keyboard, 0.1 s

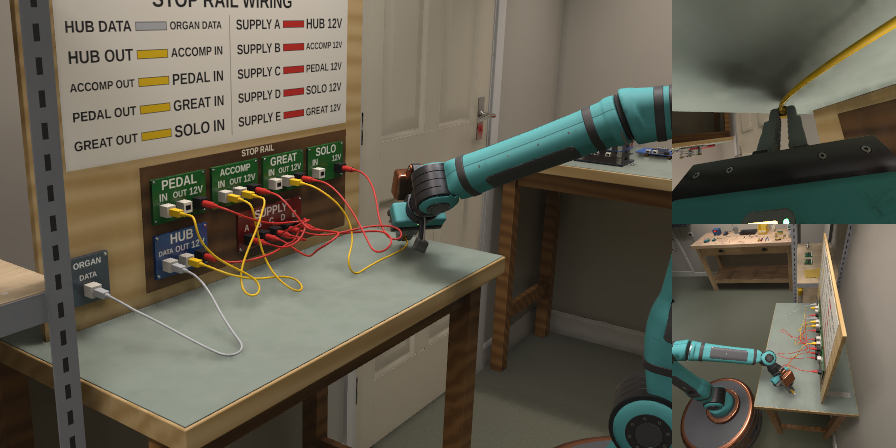R 157 483 1653, -18 64 74, -97 1 -24, 11. Base. Camera 1374, 0 27 96, 100 -1 0

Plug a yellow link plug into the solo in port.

> d2 r11 s1 x10
